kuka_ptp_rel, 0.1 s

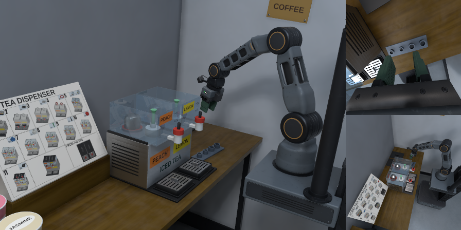R joints 17 17 109 1 40 -4, 503 -133 219, 23 -5 -97, -24 -97 0, 38. Torso joints 468. Base. Camera -188 1323 733, 49 -81 -33, -85 -53 6

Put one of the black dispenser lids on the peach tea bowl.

PTP_REL {A1 0.95, A2 4.55, A3 -4.26, A4 0.98, A5 0.58, A6 -3.04}
